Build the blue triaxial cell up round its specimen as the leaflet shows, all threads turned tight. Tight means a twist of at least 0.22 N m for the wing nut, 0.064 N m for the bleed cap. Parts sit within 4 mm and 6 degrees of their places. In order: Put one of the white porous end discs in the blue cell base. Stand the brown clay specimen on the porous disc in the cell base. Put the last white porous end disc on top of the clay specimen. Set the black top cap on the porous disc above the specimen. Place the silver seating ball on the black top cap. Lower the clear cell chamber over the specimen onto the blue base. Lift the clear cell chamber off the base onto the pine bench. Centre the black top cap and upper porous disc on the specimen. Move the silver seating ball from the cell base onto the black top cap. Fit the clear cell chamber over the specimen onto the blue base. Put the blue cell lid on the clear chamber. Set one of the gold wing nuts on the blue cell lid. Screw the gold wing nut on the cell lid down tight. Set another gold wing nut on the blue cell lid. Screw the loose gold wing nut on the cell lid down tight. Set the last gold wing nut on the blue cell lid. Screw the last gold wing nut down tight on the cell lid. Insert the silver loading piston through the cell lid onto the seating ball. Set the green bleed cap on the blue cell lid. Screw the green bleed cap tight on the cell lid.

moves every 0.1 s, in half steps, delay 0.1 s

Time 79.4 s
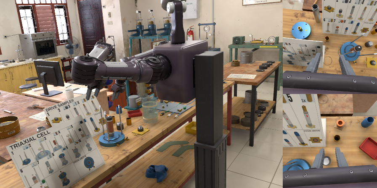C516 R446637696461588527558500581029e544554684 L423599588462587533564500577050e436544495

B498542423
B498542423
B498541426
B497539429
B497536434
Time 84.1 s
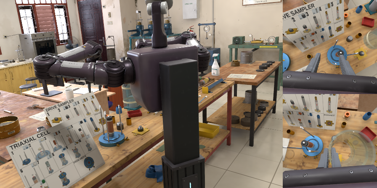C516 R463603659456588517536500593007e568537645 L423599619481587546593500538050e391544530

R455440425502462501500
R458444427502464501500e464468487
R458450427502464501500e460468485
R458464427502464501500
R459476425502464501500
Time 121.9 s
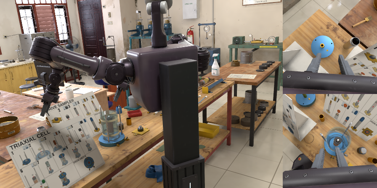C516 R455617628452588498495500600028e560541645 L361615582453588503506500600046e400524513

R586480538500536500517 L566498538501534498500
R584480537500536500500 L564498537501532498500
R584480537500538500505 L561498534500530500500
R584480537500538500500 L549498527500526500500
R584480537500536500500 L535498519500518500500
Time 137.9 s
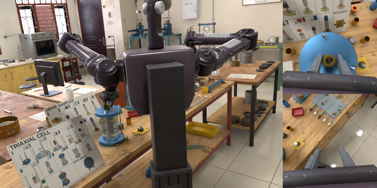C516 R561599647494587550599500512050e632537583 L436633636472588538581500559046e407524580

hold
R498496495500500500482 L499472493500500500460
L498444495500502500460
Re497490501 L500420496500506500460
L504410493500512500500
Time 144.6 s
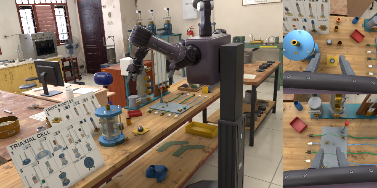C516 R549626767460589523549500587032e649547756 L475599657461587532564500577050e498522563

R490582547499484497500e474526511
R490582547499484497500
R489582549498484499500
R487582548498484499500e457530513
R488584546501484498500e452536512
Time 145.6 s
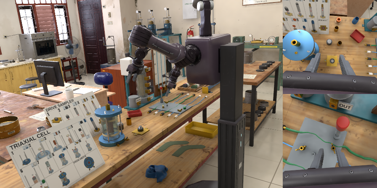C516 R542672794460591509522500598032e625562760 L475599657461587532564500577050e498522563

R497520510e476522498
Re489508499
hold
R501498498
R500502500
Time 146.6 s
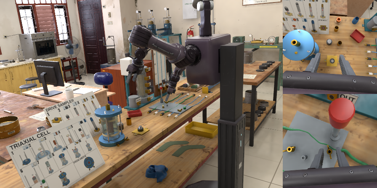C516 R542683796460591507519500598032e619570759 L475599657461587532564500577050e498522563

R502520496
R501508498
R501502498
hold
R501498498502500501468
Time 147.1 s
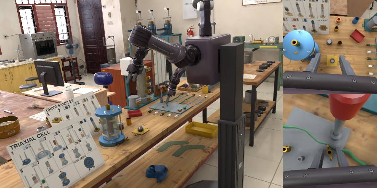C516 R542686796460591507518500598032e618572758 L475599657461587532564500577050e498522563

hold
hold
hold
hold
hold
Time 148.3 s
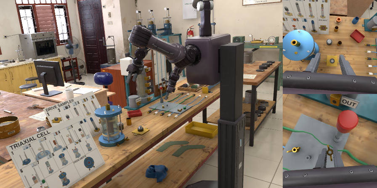C516 R539673792460591508520500598016e623563760 L475599657461587532564500577050e498522563

R450430429500506500500
R446436427500506500500e475470500
R446436427500504500500
R449436426500504500500
R449438426500506500500
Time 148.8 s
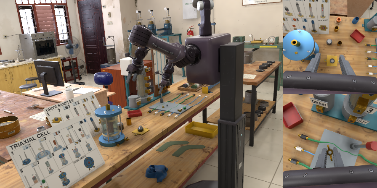C516 R525654773460591510525500597016e619555760 L475599657461587532564500577050e497521563

R446436427500506500500
R449436426500506500500
R449434426500506500500e440470485
R449436426500506500500
R448436428500506500500
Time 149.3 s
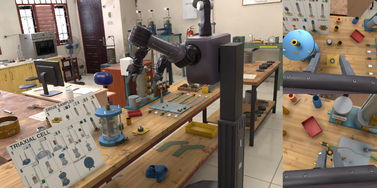C516 R510637753461591513530500595016e606548757 L475599657461587532564500577050e498522563

R452438430500506500500
R461450442
R472464460500502500500
R487480479
hold
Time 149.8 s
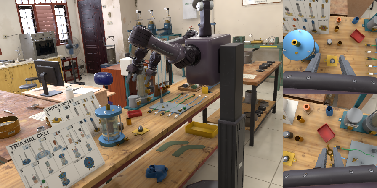C516 R499623737461591514534500594016e594543752 L475599657461587532564500577050e498522563

R504498500
hold
hold
hold
R502500501
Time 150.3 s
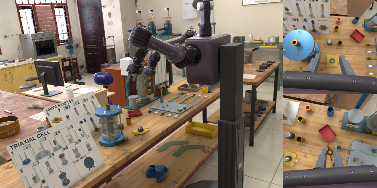C516 R499623737461591514534500594016e594543752 L475599657461587532564500577050e498522563

hold
hold
R504498500
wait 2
B500502501
B501509505
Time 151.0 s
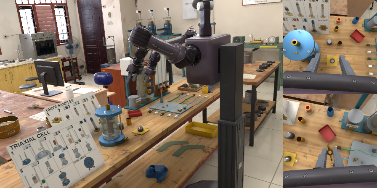C516 R499623737461591514534500594016e594543752 L475599657461587532564500577050e498522562

B503518510
B505528516
B506536521
B507544525
B507549527
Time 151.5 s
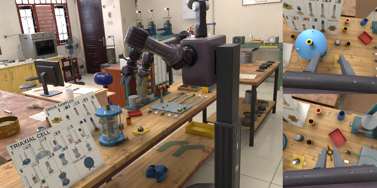C516 R479623719460591511528500596016e573543739 L461599638459587529559500581050e490522544

B508553530
B508556532
B508557532
B508556532
B508554531
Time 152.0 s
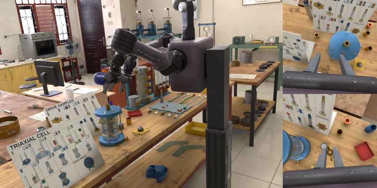C516 R447623682459591507516500599016e538543714 L439599598456587524549500587050e479522510

B507551529
B507545526
B506538522
B505530517
B503522512
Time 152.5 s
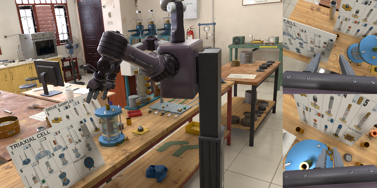C516 R426623651459591503507500600016e514543692 L425599567454587520540500592050e473522483

B502512507
hold
hold
B500500500
R501502498
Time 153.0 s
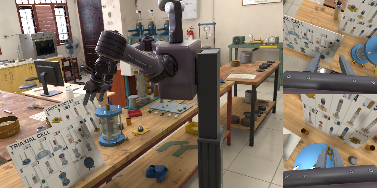C516 R424623648459591502505500600016e511543689 L424598564454587519539501592050e473522480

R498506492
R499510493
R501510498
R502508501
R502508501
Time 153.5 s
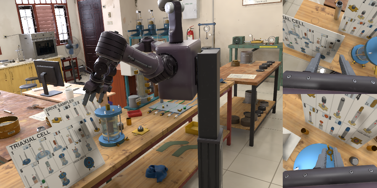C516 R423626646459591502505500600016e510544688 L424599563454587519539500592050e473522479

R502510501
R500510500
R501508498
R503508499
R503510499
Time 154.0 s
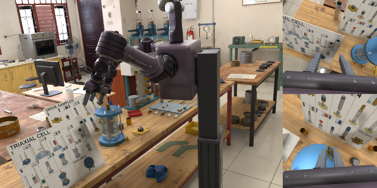C516 R423629646459591502505500600016e509546687 L424599563454587519539500592050e473522479

R502510501
R504512500
R504516500
R502500501500500500500
hold
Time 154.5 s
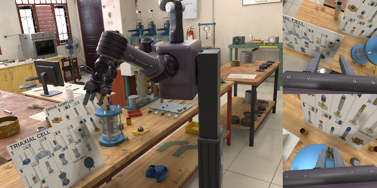C516 R423629646458591502505500600016e509546687 L424599563454587519539500592050e473522479

hold
hold
hold
hold
hold
R504502500499500497500
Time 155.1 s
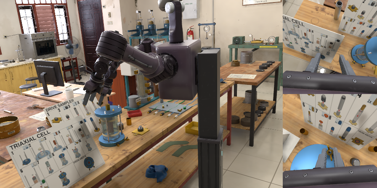C516 R422629646458591502506500600016e509546687 L424599563454587519539500592050e473522479

hold
R504504500
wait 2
R504506500
R503506499
R504506502
hold
R505504503
R506504501
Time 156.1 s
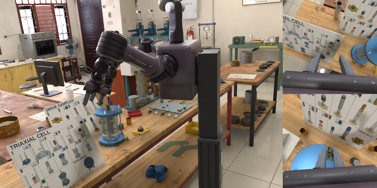C516 R422629646458591502505500600016e509546687 L424599563454587519539500592050e473522479

hold
R507506499
R505506498
R505504498
R504504497
R504506497
R502506496
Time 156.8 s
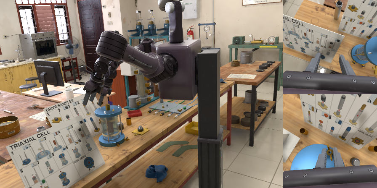C516 R422629646458591502506500600016e509546687 L424599563454587519539500592050e473522479

R501504498
R498504499
R499504502500500500500
R501506503
R502504505
R502504508
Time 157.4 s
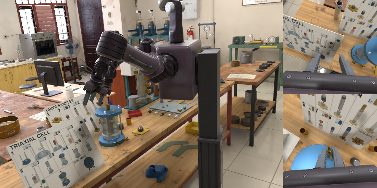C516 R422629646458591502505500600016e508546687 L424599563454587519539500592050e473522479

R504506509
R508506507
R510504508
R511506506
R511506501
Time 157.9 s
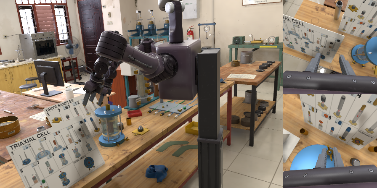C516 R422629647458591502506500600016e509547688 L424599563454587519539500592050e473522479

R512506500
R510506499
R506504497
R505504496
R503506495
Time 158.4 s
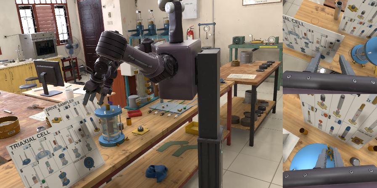C516 R423629646458591503506500600016e509546688 L424599563454587519539500592050e473522479

R501506494
R498504495
R497504494
R497506496
R499502502
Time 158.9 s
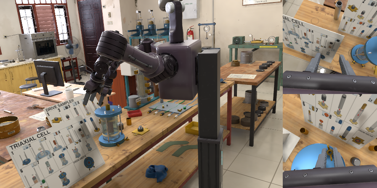C516 R422630645459591502506500600016e508547687 L424599563454587519539500592050e473522479

R504498502
R504500502
R504504502500500500500
R504506502
R502504501
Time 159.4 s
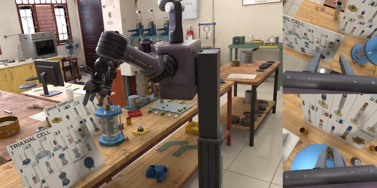C516 R422631645459591502506500600016e508547687 L424599563454587519539500592050e473522479

R502504501
R504504502500500500500
R504506502
R502506501500500500500
R504506502
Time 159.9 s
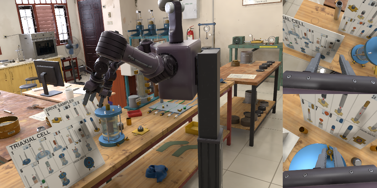C516 R422633645459591502505500600016e508548687 L424599563454587519539500592050e473522479

R504508502
R504508502499500497500
hold
hold
hold
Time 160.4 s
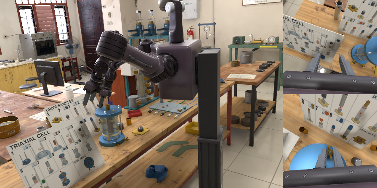C516 R422633645460591502505500600016e508548686 L424599563454587519539500592050e473522479

R504506500
R502500501500500500500
hold
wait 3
R502500501500516500500
R501500503500532500500
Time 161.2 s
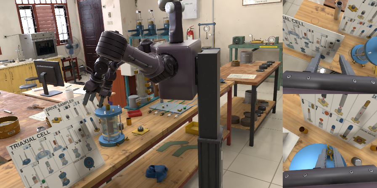C516 R422633645460592504510500599016e507548686 L424599563454587519539500592050e473522479

R501500503500538500500
R502500501499538502500
R502500501499538502500
R502500501500536500532
R502500501500522500500
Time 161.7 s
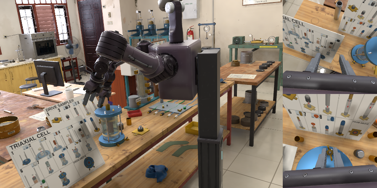C516 R422633645464592517544500590016e501550680 L424599563454587519539500592050e473522479

hold
hold
hold
R504498502
hold
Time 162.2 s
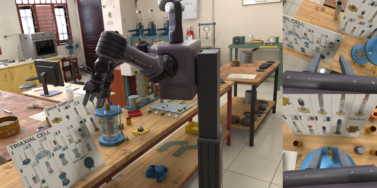C516 R422633645464592519547500588048e501550679 L424599563454587519539500592050e473522479

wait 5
R504498502
hold
hold
R507500504493500487500
R509502505487500474500
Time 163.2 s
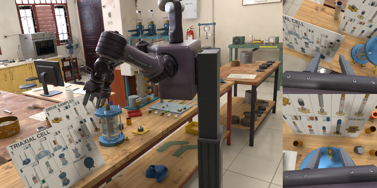C516 R423633646466592518547500588048e501550679 L424599563454587519539500592050e473522479

R510502503483500468500e481490472
R512502502482500467500e476482461
R511498504483500468500e471484452
R509498505485498469500e469490444
R492496511492484482500e472488443
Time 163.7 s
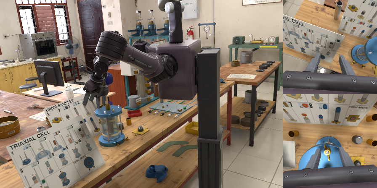C516 R425634647495600503547500588048e495546669 L424599563454587519539500592050e473522479

R473498520497470494500e478492449
R471498528500464500500e482498458
R479498530499464502500
R493498530499464502500
R504500530500464500500
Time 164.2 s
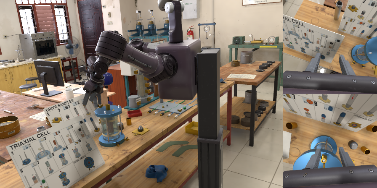C516 R418633652500600499520501598049e491544661 L424599563454587519539500592050e473522479

R517500528502464501500
R525500521502464501500
R532500513500464500500
R533500502500464500500
R531498494500464500500
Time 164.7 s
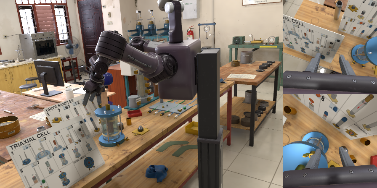C516 R422634657500600500485500599048e495540667 L424599563454587519539500592050e473522479

R525498484500464500500
R513498475500464500500
R504500468500464500500
R492500464500464500500
R484500464500464500500
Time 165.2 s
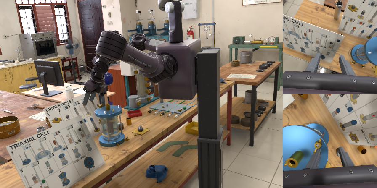C516 R425634652499600500452500588048e495537666 L424599563454587519539500592050e473522479

R474498465500464500500
R465498469498464499500e470530442
R461498476498464499500e471538441
R464500487499464502500e476534444
R470500501499464502500e481532451
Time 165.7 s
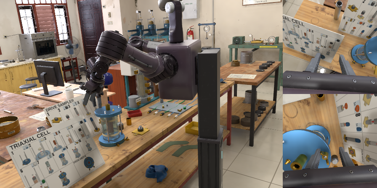C516 R416634644501600500425501566048e489543652 L424599563454587519539500592050e473522479

R477498513499464502500e486528458
R487498523501464503500e493520476
R496498528501464503500e499510490
R507500529500464500500e500502504
R517500528500466500500e504498518
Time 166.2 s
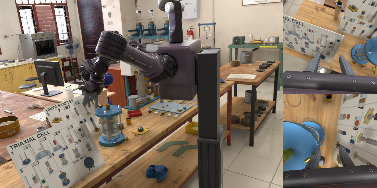C516 R411634648500600500407500536049e487545648 L424599563454587519539500592050e473522479

R524498522500464500500e508490527
R529498514500464500500e510486528
R532498499500464500500
R532498488500464500500
R531498476500464500500
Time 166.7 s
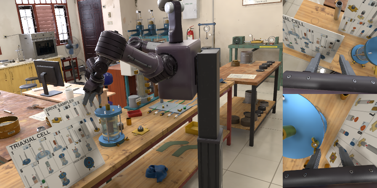C516 R416634651500600500400500502048e491539657 L424599563454587519539500592050e473522479

R527498467500466500500
R522500460500474500500
R513500455498484499500
R499500456498492499500
R485498465
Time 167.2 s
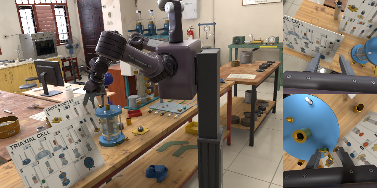C516 R421634642500600500402500478048e491536656 L424599563454587519539500592050e473522479

R475500479
R469500494
R467500509
R472498526
R483498539
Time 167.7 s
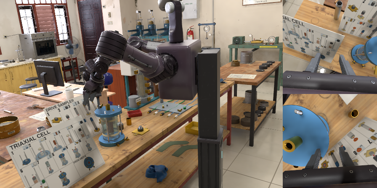C516 R412634640500600500403500478049e487542646 L424599563454587519539500592050e473522479

R496498544
R510498544
R522498539
R532498525
R539498508
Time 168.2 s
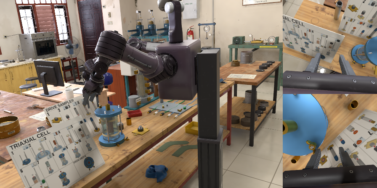C516 R413634649500600499403499478048e489540653 L424599563454587519539500592050e473522479

R541500493
R538498477
R526498464501500498500
R514498458
R502500455
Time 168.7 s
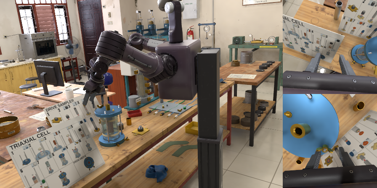C516 R420634645500600500402500478048e492536657 L424599563454587519539500592050e473522479

R489500462
R476500478
R469500494
R467498509
R472498526
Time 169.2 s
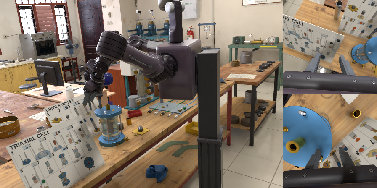C516 R415634638501600500402501478049e488541647 L424599563454587519539500592050e473522479

R482498538
R495498543
R508498543
R520498538
R531498526
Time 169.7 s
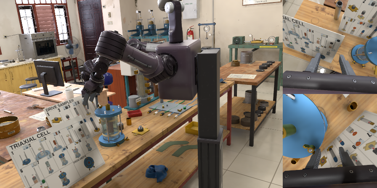C516 R412634647500600500402500478048e488542650 L424599563454587519539500592050e473522479

R539498512
R540500494e512490532
R537498479
R528500465
R516500459
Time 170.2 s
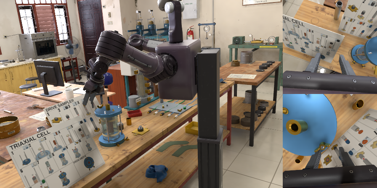C516 R420634647500600500402500478048e492537658 L424599563454587519539500592050e473522479

R502498455
R492498461
R492498477
R501500498500500500496
R519500528
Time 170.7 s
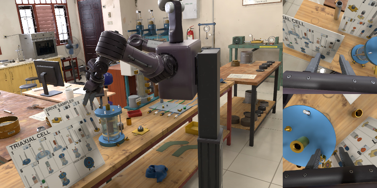C516 R419634638500600501403500478048e490538653 L424599562454587519539500592050e473522479

R531500551
R526498540
R513498514
R503500499500500500500
R502500496500500500460
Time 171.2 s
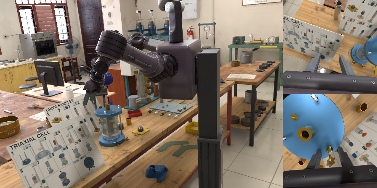C516 R423634645500600500403500478044e493536660 L424599563454587519539500592050e473522479

R503500499500500500460
R504498502500500500470
R501498503499500502500
hold
hold
